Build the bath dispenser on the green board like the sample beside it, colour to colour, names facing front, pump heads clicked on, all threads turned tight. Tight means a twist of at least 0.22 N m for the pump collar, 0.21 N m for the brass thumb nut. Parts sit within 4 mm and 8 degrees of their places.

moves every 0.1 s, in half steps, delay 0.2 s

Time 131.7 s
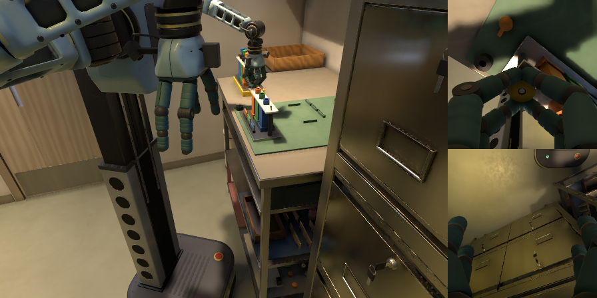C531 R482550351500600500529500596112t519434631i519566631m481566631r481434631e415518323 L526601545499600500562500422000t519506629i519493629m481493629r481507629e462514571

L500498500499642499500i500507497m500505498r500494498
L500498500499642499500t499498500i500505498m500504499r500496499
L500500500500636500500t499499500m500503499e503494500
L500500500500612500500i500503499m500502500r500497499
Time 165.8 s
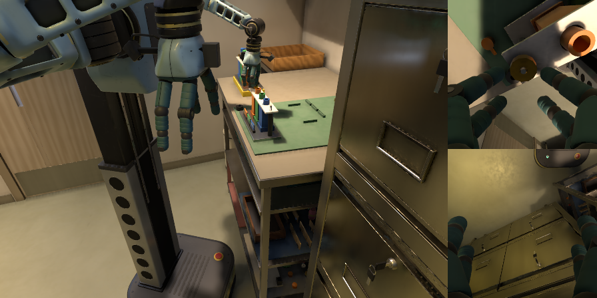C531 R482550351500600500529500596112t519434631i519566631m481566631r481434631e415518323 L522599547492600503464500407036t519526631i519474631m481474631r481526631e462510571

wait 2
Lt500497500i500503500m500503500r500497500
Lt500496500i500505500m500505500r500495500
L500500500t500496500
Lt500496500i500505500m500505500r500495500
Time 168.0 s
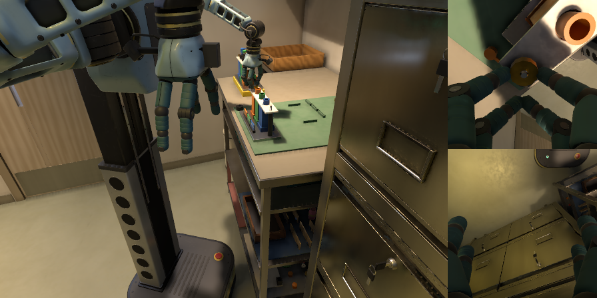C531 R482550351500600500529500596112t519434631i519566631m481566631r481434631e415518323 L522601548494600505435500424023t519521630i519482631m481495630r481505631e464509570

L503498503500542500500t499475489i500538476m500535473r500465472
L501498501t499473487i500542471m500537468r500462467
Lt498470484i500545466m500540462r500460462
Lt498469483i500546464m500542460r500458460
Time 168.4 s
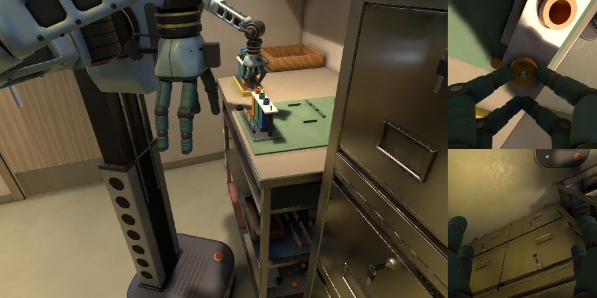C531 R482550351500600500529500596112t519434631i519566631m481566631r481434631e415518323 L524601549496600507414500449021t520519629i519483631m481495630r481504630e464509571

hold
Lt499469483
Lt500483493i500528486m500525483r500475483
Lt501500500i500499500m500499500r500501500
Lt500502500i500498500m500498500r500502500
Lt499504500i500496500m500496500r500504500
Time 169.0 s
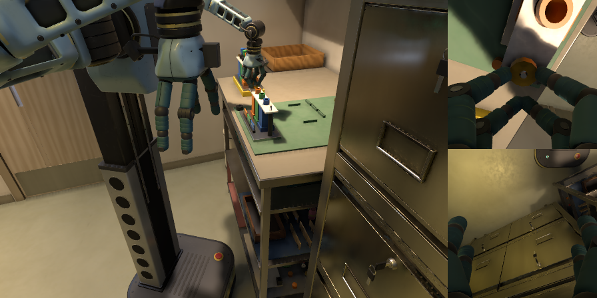C531 R482550351500600500529500596112t519434631i519566631m481566631r481434631e415518323 L524601549496600508413500450021t520520629i519482631m481495630r481505630e464509571

L497494500t499509501i500492500m500487500r500513500
L497484500t499511501i500491500m500482500r500518500
L497466500t499506501i500495500
L497446500t500499500i500499500
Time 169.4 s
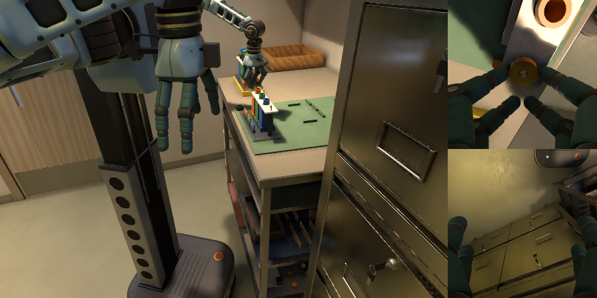C531 R482550351500600500529500596112t519434631i519566631m481566631r481434631e415518323 L524600549496600507413500451037t519528630i519475631m481484631r481515631e463509570

L497436500t500495500m500495500r500505500
L497440500
L497456500
L500476500
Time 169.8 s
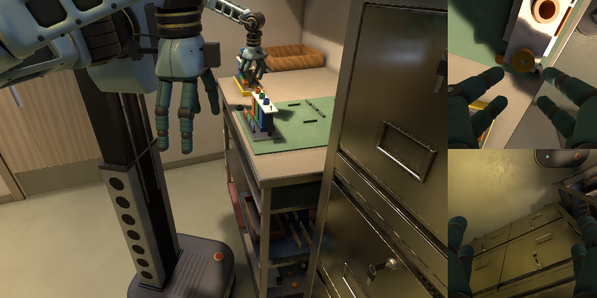C531 R482550351500600500529500596112t519434631i519566631m481566631r481434631e415518323 L524592549496600507413500451038t519528631i519473631m481475631r481525631e460508570

hold
hold
hold
hold
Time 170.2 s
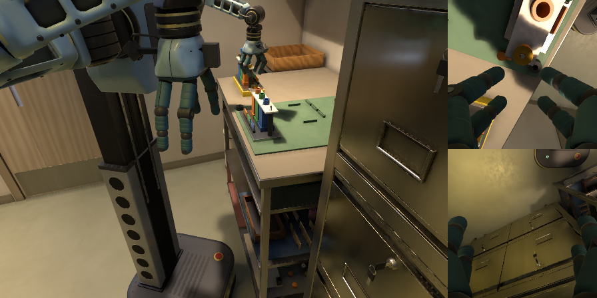C531 R482550351500600500529500596112t519434631i519566631m481566631r481434631e415518323 L524588549496600507413500451036t519526631i519474631m481474631r481526631e458507570

hold
B497502495
B493507487
B488512477
B483517467
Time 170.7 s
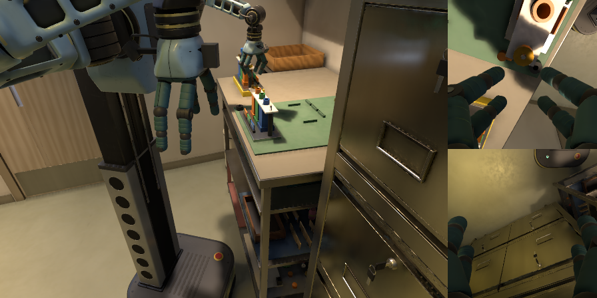C531 R481550351500600500529500596112t519434631i519566631m481566631r481434631e414518324 L524588548496600508412500452036t519526631i519474631m481474631r481526631e459507570

B478522458
B473527449
B469531441
B466535434
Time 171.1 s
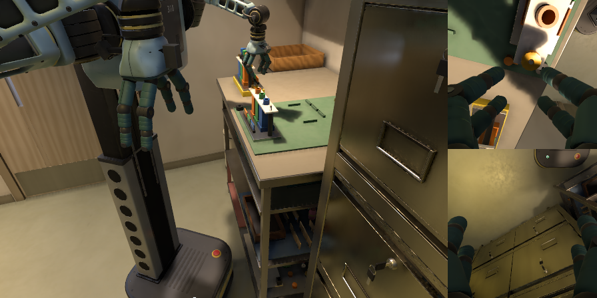C531 R466550356500600500539500592112t519434631i519566631m481566631r481434631e399518334 L528588548497600508408500461036t519526631i519474631m481474631r481526631e464507575

B464538428
B461541423
B459544418
B458546416
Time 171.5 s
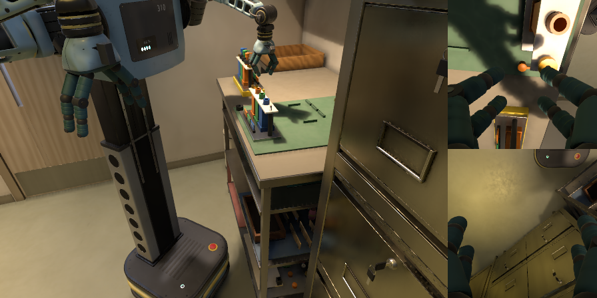C531 R438550370500600500556500583112t519434631i519566631m481566631r481434631e370518359 L536588547498600508402500479036t519526631i519474631m481474631r481526631e478507585

B457547414
B457547413
B457546413
B458545416
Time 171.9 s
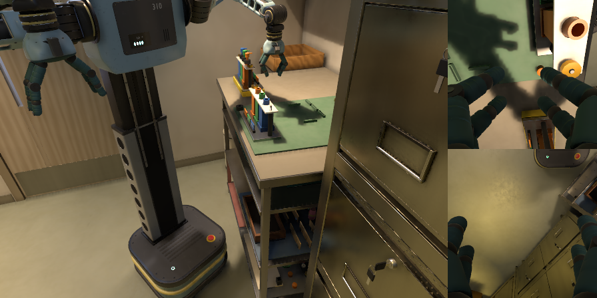C531 R408550394500600500574500567112t519434631i519566631m481566631r481434631e340518400 L546588543500600509400500503036t519526631i519474631m481474631r481526631e498507593

B459544419
B461542423
B463539427
B466535434
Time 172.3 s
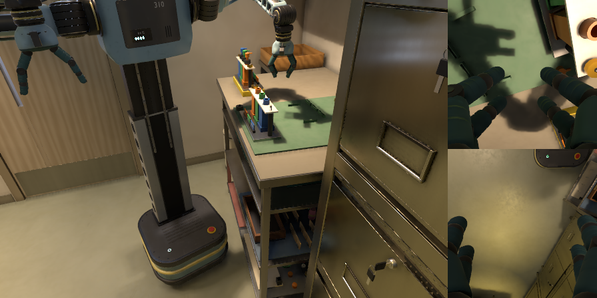C531 R385550425500600500588500548112t519434631i519566631m481566631r481434631e320518447 L554588537502600508404500526036t519526631i519474631m481474631r481526631e520507597

B470531441
B474526449
B478522457
B482517466
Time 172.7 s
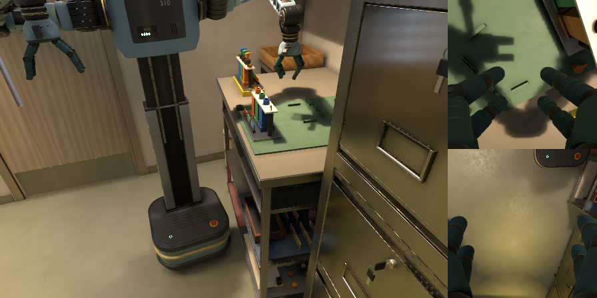C531 R374550452500600500595500531112t519434631i519566631m481566631r481434631e313518487 L560588531504600507410500544036t519526631i519474631m481474631r481526631e538507596

B487512476
B493507486
hold
hold
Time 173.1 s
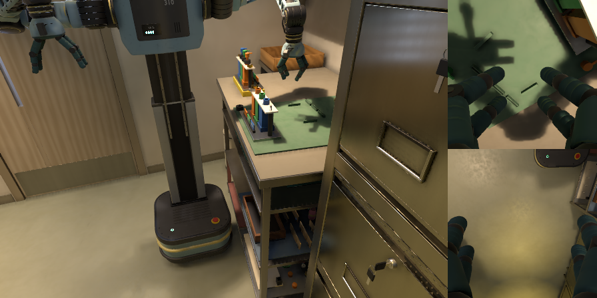C531 R369550465500600500597500523112t519434631i519566631m481566631r481434631e312518509 L562588527504600507414500551036t519526631i519474631m481474631r481526631e547507594

hold
hold
hold
hold
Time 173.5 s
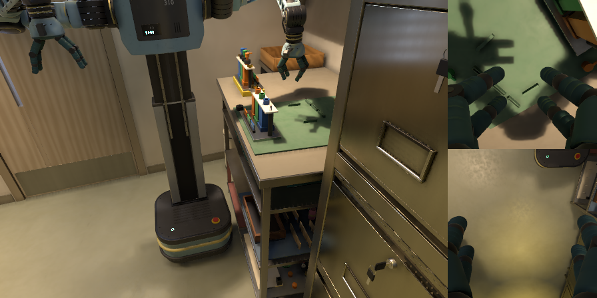C531 R369550465500600500597500522112t519434631i519566631m481566631r481434631e312518510 L562588526504600507414500552036t519526631i519474631m481474631r481526631e548507593

L506502506499490499500t500502500i500498500m500498500r500502500
L511506508497476497500
L523512514496450496500r500502500
L534516519496428493500
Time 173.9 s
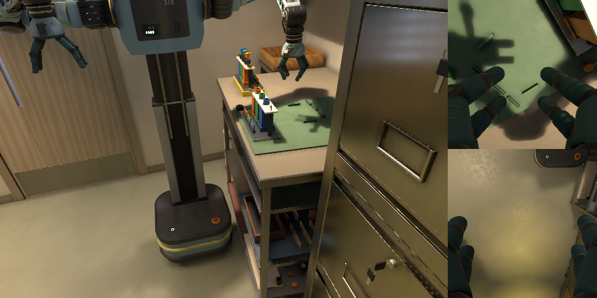C531 R369550465500600500597500522112t519434631i519566631m481566631r481434631e312518510 L562588527505600507413500550037t519527631i519473631m481474631r481526631e548507593

L544520526493408490500e493502510
L551524530491396489500
L556526532488390489500
L556526532487388490500
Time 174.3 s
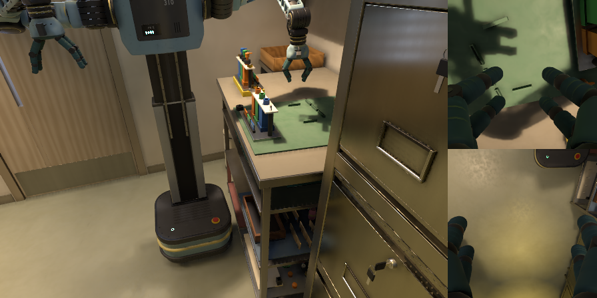C531 R369550465500600500597500522112t519434631i519566631m481566631r481434631e312518510 L568591530506600506401505511040t519528631i519472631m481472631r481528631e547506594

L556526532489388492500e497506506
L554526533489388492500e497508506
L554526533489388492500e500510503
L554526533486388492500e499510504
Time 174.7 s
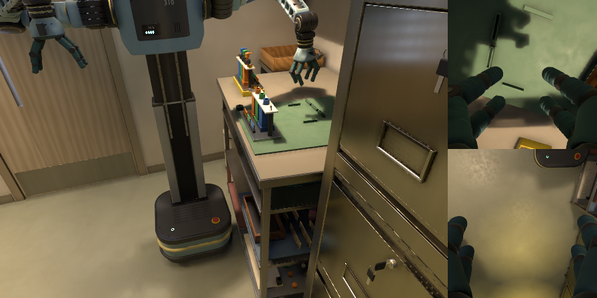C531 R369550465500600500597500522112t519434631i519566631m481566631r481434631e312518510 L577596535507600504414508449040t519528631i519472631m481472631r481528631e546507596

L554526530486388492500e503510500
L554526530486386492500e504512499
L554526530486386495500e506514497
L556526532486386495500
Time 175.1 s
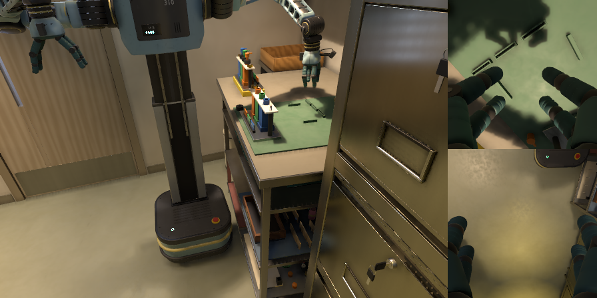C531 R369550465500600500597500522112t519434631i519566631m481566631r481434631e312518510 L588601540510600502471504405040t519528631i519472631m481472631r481528631e546509596

L556526532484388496500
L556526532484388496500
L553526532483388495500e510514490
L554526530483388495500e508516491
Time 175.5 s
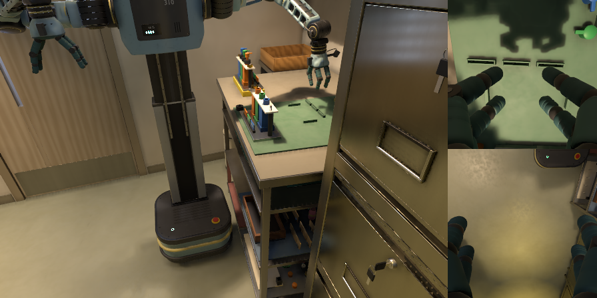C531 R369550465500600500597500522112t519434631i519566631m481566631r481434631e312518510 L596605545511599500527497404040t519528631i519472631m481472631r481528631e547511595

L554526530482388496500e508518491
L556526532482388499500e511522488
L556526532482388499500
L554526530482388499500
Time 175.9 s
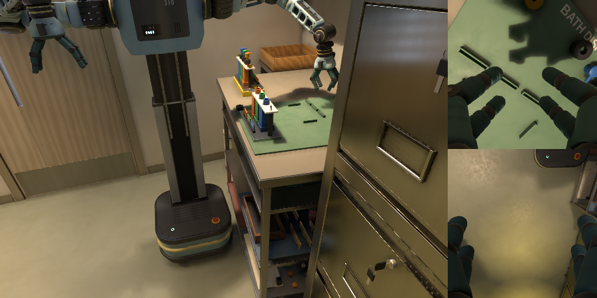C531 R369550465500600500597500522112t519434631i519566631m481566631r481434631e312518510 L605609550513599498579488440040t519528631i519472631m481472631r481528631e549513593

L554526530480388498500
L554524530479388499500
L554524533477390500500e517522474
L554524533479390502500e518526470
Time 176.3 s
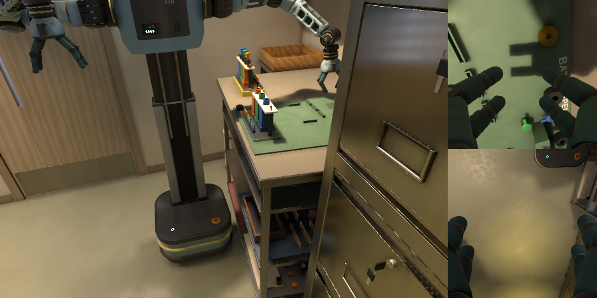C531 R369550465500600500597500522112t519434631i519566631m481566631r481434631e312518511 L615614555515599496599485501040t519528631i519472631m481472631r481528631e552516590

L554526533479390502500e519528466
Re501504496 L554526530479390502500e522530457
L549528527479400502500e522530452
L543526522482414502500e523526444
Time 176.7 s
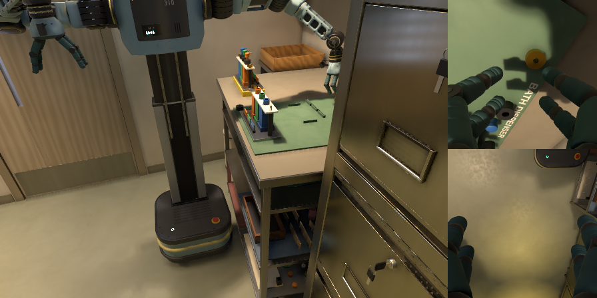C531 R369550465500600500597500522112t519434631i519566631m481566631r481434631e312519510 L624619560517598494579490561040t519528631i519472631m481472631r481528631e555520585

L531522516487438502500e519518446
L520516511492460500500e516512454
L510510507496480499500e509508473
hold
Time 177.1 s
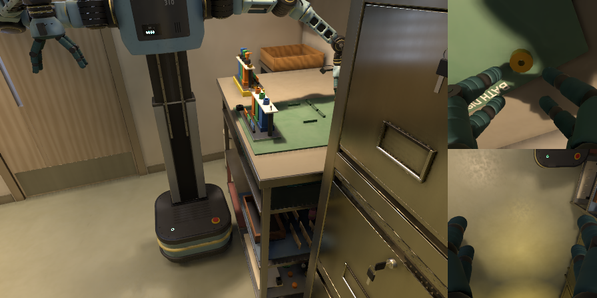C531 R369550465500600500597500522112t519434631i519566631m481566631r481434631e312518510 L631623563518598492542499591040t519528631i519472631m481472631r481528631e558525577

hold
hold
hold
hold
hold
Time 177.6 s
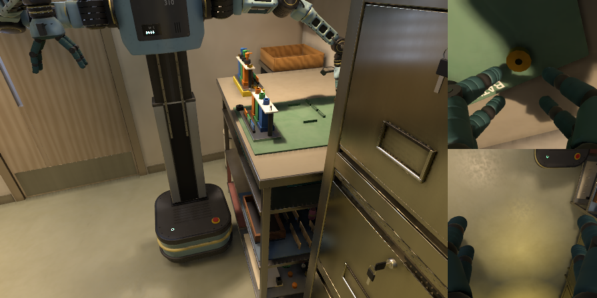C531 R369550465500600500597500522112t519434631i519566631m481566631r481434631e312518510 L632624564519598492537500593040t519528631i519472631m481472631r481528631e559525573

hold
hold
L496498501
hold
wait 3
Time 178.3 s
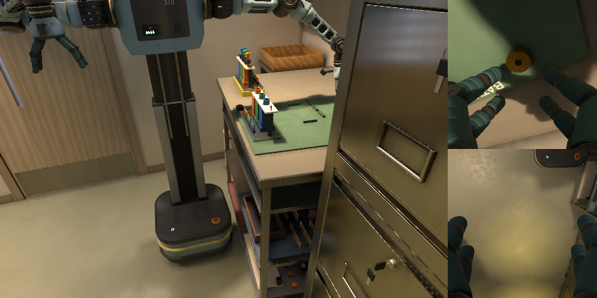C531 R369550465500600500597500522112t519434631i519566631m481566631r481434631e312518510 L632624564519598492537500593040t519528631i519472631m481472631r481528631e559525574

L497512497
L496522496
L499530496
L499530499
L499524501
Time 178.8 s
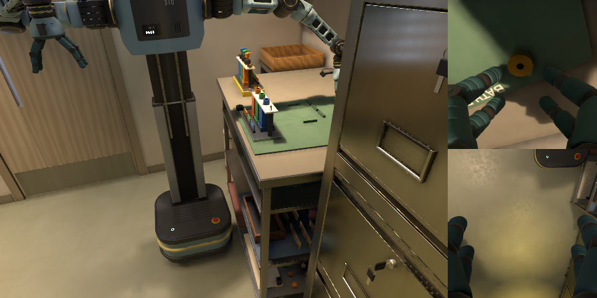C531 R369550465500600500597500522112t519434631i519566631m481566631r481434631e312518510 L631627563519598492537500593040t519528631i519472631m481472631r481528631e560527570

hold
L499504501
hold
hold
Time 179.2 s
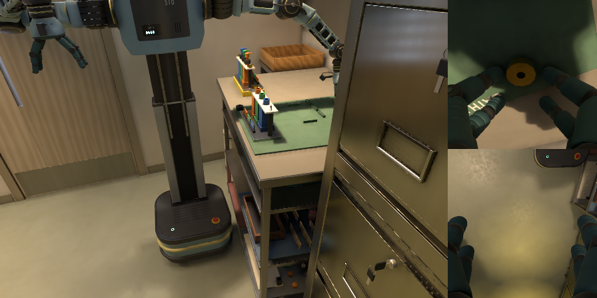C531 R369550465500600500597500522112t519434631i519566631m481566631r481434631e312518510 L631630563519598492537500593040t519528631i519472631m481472631r481528631e561529565

hold
Lt500489500i500512500m500511500r500488500
hold
Lt500492500i500508500m500508500r500492500
Lt500498499i500506498m500505498r500495498
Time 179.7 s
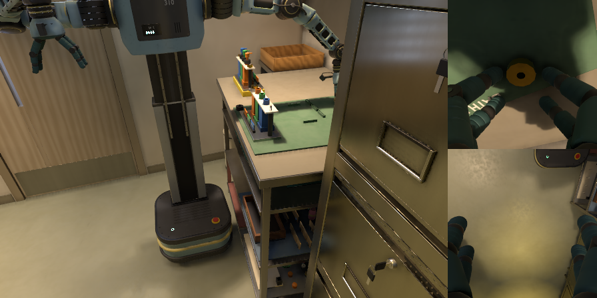C531 R369550465500600500597500522112t519434631i519566631m481566631r481434631e312518510 L631630563519598492537500593037t519526631i519473631m481474631r481526631e561529565

Lt500494497i500514495m500510496r500490496
Lt500489496i500521492m500516493r500484493
L497496500i500519493
L497488500t500487496i500520493m500511496r500490496
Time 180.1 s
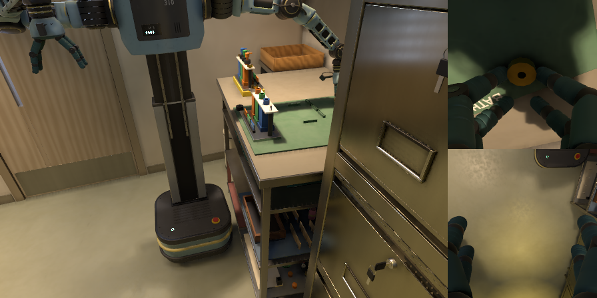C531 R369550465500600500597500522112t519434631i519566631m481566631r481434631e312518510 L631630563519598492537500593025t519520630i519479631m481484629r481516630e561529565

L486480495501500501500t500491498i500513496m500500501r500500501
L471470484500502503500t500494499i500508498m500495503r500505503e488464564
Re500502500 L453460465500506500500t500495499e481448574
L428448439500512500500i500510497r500503501
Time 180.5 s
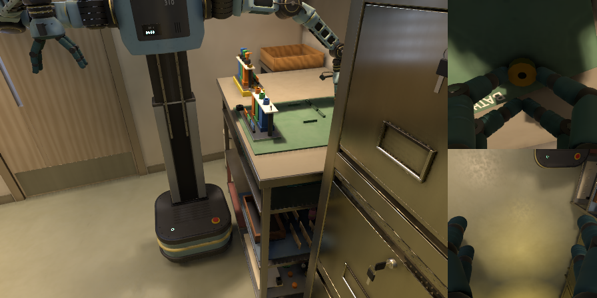C531 R369550465500600500597500522112t519434631i519566631m481566631r481434631e312518510 L631629563519598493537500593023t519519630i519480631m481493626r481506626e561527567

L407440415500518497500t500493498i500512496m500501500r500499499
L387440396499522499500t500491497i500514495m500504498r500496498
L376444389499522499500t500490497i500516495m500506498r500494498e477436536
L371448386499522501500t500489496i500518493m500507497r500494497e482450522
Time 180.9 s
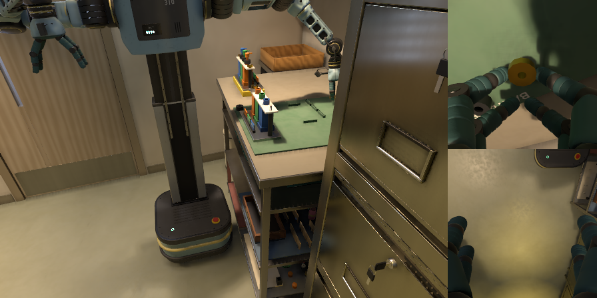C531 R369550465500600500597500522112t519434631i519566631m481566631r481434631e312519510 L621623555518598492541500591024t519520631i519480631m481489628r481510628e557518579

L369450388500522503500t500487496i500520493m500507497r500494497e486462514
L368452389500522503500r500494497e492474506
L368454392500520503500i500520492e497486500
L367456393500520503500e503498494
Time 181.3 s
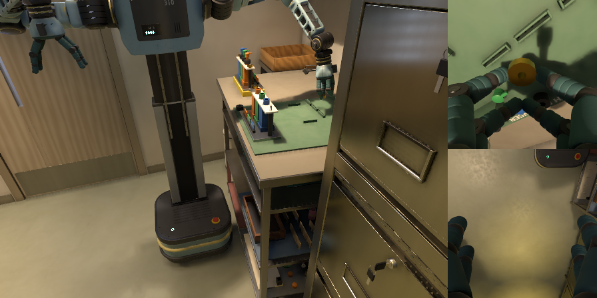C531 R369550465500600500597500522112t519434631i519566631m481566631r481434631e312519510 L601614536518598490552499586023t519519630i519480631m481493627r481506627e554508584

L367456393500520503500
L368456392499522501500
L368454392499522501500
L369454390499520501500
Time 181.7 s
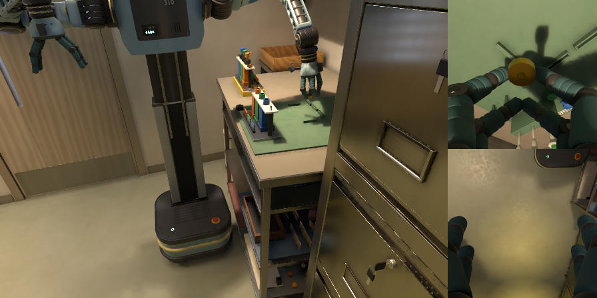C531 R369550465500600500597500522112t519434631i519566631m481566631r481434631e312519510 L580606518516598488561499579023t519519630i519480631m481494627r481506627e554506583

L368454392499520501500
L372456393499520501500
L378460399499520501500
L395474413499518501500
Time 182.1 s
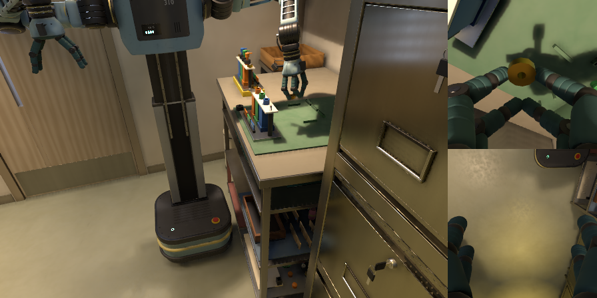C531 R369550465500600500597500522112t519434631i519566631m481566631r481434631e312519510 L558598499515598486570500571023t519519630i519480631m481494627r481506627e558512576

L417488431499514501500
L446504458
L470512479500504500500
hold
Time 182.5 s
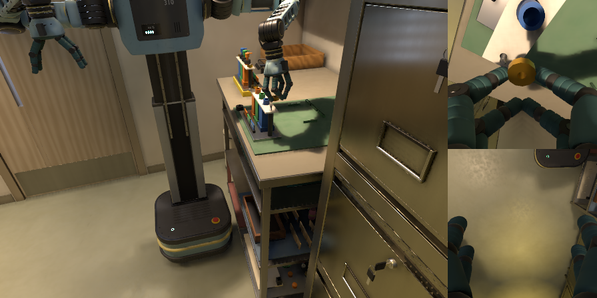C531 R369550465500600500597500522112t519434631i519566631m481566631r481434631e312519510 L540593484513598484577500564023t519519630i519480631m481494627r481506627e562523561

hold
Lt500491497i500516494m500502499r500498499
Lt500495499i500510497m500496502r500504502
Li500509497m500495502r500505502
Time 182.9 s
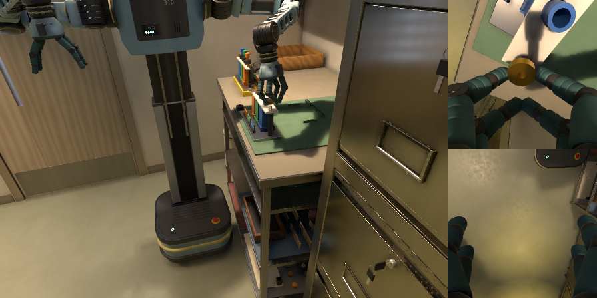C531 R369550465500600500597500522112t519434631i519566631m481566631r481434631e312519510 L537595481513598484578500563023t519519630i519480631m481494627r481506627e562526557

hold
hold
Lt500494498m500499500
L501500504
hold
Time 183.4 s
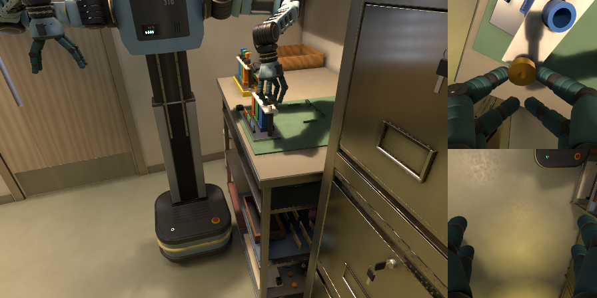C531 R369550465500600500597500522112t519434631i519566631m481566631r481434631e312519510 L537595481513598484578500562024t519520631i519480631m481489629r481511628e562526557

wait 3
L501500501
L503504500
L504506499
L503508500
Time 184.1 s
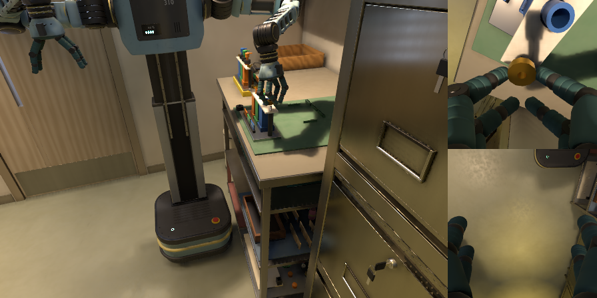C531 R369550465500600500597500522112t519434631i519566631m481566631r481434631e312519510 L537595481513598484578500562024t519520631i519479631m481489629r481511628e562526557

L501506501
L500506503
L499504501
L499506501
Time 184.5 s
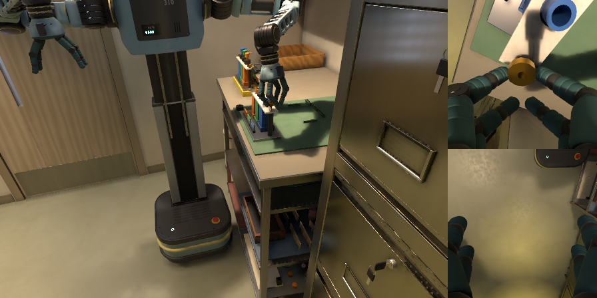C531 R369550465500600500597500522112t519434631i519566631m481566631r481434631e312519510 L538597481513598484578500562024t519520631i519479631m481489629r481511628e562526557

L499506501
L499510501
L499510501
L499510501
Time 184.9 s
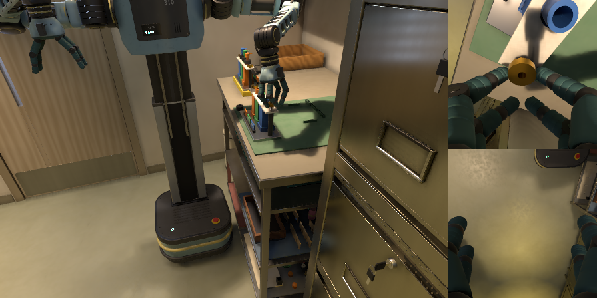C531 R369550465500600500597500522112t519434631i519566631m481566631r481434631e312519510 L538598481513598484578500562024t519520631i519480631m481489629r481511628e562527557

L500508503
Lt500493498r500499500
Li500508498
L499500501t500494498
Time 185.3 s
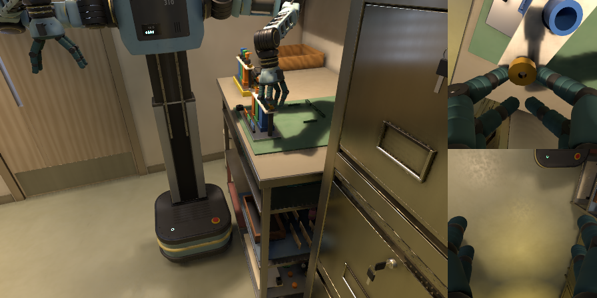C531 R369550465500600500597500522112t519434631i519566631m481566631r481434631e312519510 L538599481513598484578500562024t519520631i519480631m481489629r481511628e562527557

Lt500493498i500509498
Lt500492498i500511497m500502499r500498499
Lt500495498i500508498
Lt500499500i500502500m500501500r500499500
Lt500502500i500498500m500497501r500503501
Lt500503500i500496500m500495501r500505501
L499500504503496503500t500506500i500493500m500489501r500511501
L493502510509486511500t500506500m500488502r500512502
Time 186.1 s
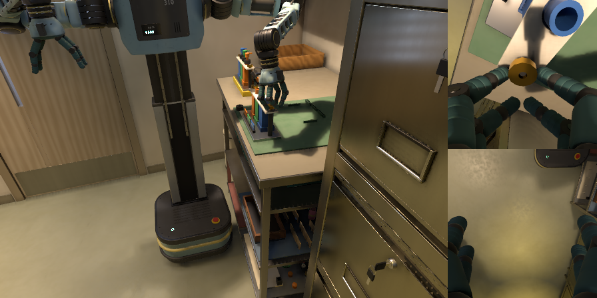C531 R369550465500600500597500522112t519434631i519566631m481566631r481434631e312519510 L537600481513598484578500562028t519522631i519478631m481488629r481511628e562527557

L489502517516474518500t500503500i500497500m500489502r500511502
L485502521522464524500r500508502
L486502520522464521500t500499500m500496501r500505501
L489500514516476515500
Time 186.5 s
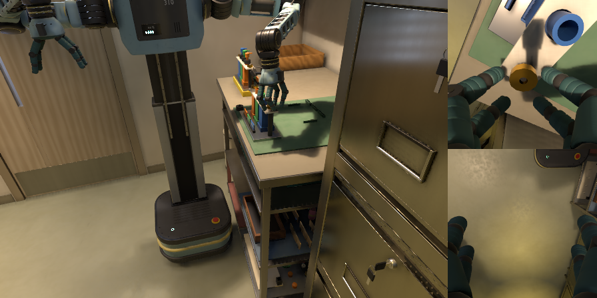C531 R369550465500600500597500522112t519434631i519566631m481566631r481434631e312519510 L536600482508599490572501569037t519527631i519474631m481478630r481522630e562528556

Lm500498500r500502500
hold
Lm500499500
hold
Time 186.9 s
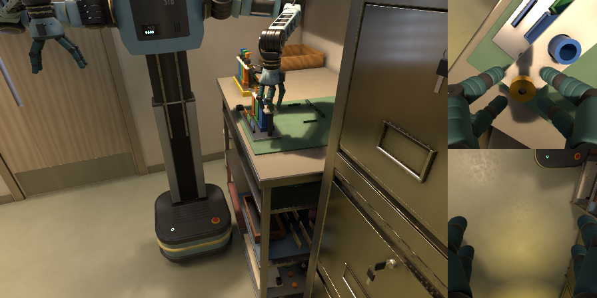C531 R369550465500600500597500522112t519434631i519566631m481566631r481434631e312519510 L535600484500600500562500578036t519526631i519474631m481475631r481525631e562529554

Lt500498500i500503500m500502500r500498500
Lt500495500i500505500m500505500r500495500
Li500505500
Lt500496500i500505500m500504500r500495500
L500500503t500496500i500505500m500504500r500496500
L500500503501500499500t500496500i500505500m500504500r500496500
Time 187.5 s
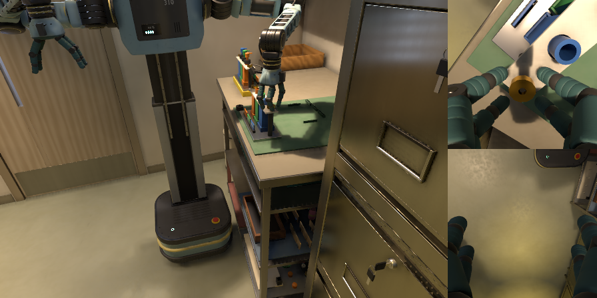C531 R369550465500600500597500522112t519434631i519566631m481566631r481434631e312519510 L535600484500600500562500578027t519522631i519478631m481479631r481521631e562529554

Lt500496500i500505500m500504500r500496500
L501500501t500496500i500505500m500504500r500496500
Lt500496500i500505500m500504500r500496500
Lt500496500i500505500m500504500r500496500
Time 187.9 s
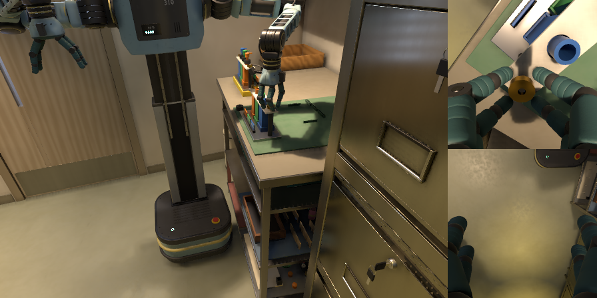C531 R369550465500600500597500522112t519434631i519566631m481566631r481434631e312519510 L535600485500600500562499578017t519517631i519484631m481483631r481517631e562529554

Lt500496500i500505500m500504500r500501500
L500498503t500496500m500504500
Lt500498500i500501500m500502500r500500501
Lt500498499i500505498m500504499r500494499
